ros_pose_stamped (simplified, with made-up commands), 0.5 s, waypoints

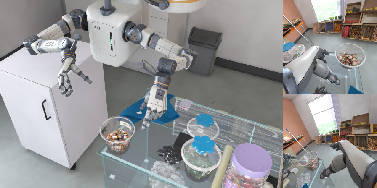R 473 123 192, 20 81 -54, 97 -10 21, 96, tips 15 -12 123, 21 106 124, 4 106 125, -13 107 122, -28 104 102. L 469 413 134, 22 -36 -91, -87 -49 -1, 70, tips 15 12 123, 15 -101 125, 6 -44 74, -10 -40 66, -22 -39 60. Camera 1173 755 910, -69 -34 -64, -45 89 1
right_pose: {position: {x: 0.4729, y: 0.1227, z: 0.1920}, orientation: {x: -0.617, y: -0.626, z: -0.410, w: 0.244}}
right_gripper: {position: 0.0960}
right_thumb: {thumb_x: 0.0149, thumb_y: -0.0120, thumb_z: 0.1231}
right_index: {index_x: 0.0211, index_y: 0.1056, index_z: 0.1242}
right_middle: {middle_x: 0.0039, middle_y: 0.1063, middle_z: 0.1253}
right_ring: {ring_x: -0.0125, ring_y: 0.1067, ring_z: 0.1216}
right_little: {little_x: -0.0282, little_y: 0.1044, little_z: 0.1022}
left_pose: {position: {x: 0.4687, y: 0.4125, z: 0.1344}, orientation: {x: 0.842, y: -0.493, z: 0.192, w: 0.103}}
left_gripper: {position: 0.0696}
left_thumb: {thumb_x: 0.0153, thumb_y: 0.0122, thumb_z: 0.1230}
left_index: {index_x: 0.0152, index_y: -0.1012, index_z: 0.1251}
left_middle: {middle_x: 0.0060, middle_y: -0.0435, middle_z: 0.0740}
left_ring: {ring_x: -0.0096, ring_y: -0.0401, ring_z: 0.0657}
left_little: {little_x: -0.0216, little_y: -0.0386, little_z: 0.0597}

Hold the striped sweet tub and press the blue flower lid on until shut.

right_pose: {position: {x: 0.5268, y: 0.2043, z: 0.1135}, orientation: {x: -0.585, y: -0.591, z: -0.415, w: 0.370}}
left_pose: {position: {x: 0.3439, y: 0.5542, z: 0.1239}, orientation: {x: 0.903, y: -0.329, z: 0.260, w: 0.089}}
left_thumb: {thumb_x: 0.0157, thumb_y: 0.0116, thumb_z: 0.1232}
left_index: {index_x: 0.0152, index_y: -0.1054, index_z: 0.1233}
left_middle: {middle_x: 0.0059, middle_y: -0.0436, middle_z: 0.0738}
left_ring: {ring_x: -0.0096, ring_y: -0.0400, ring_z: 0.0655}
left_little: {little_x: -0.0214, little_y: -0.0386, little_z: 0.0597}
